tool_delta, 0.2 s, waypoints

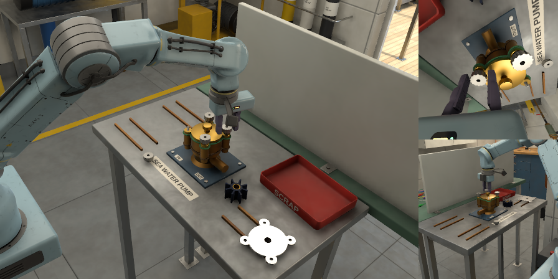R 55 600 842, 0 100 0, -92 0 -40, 34. Base. Camera 717, 3 60 80, 100 -4 0

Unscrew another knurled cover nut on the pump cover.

R493499500500500550499 B500500500
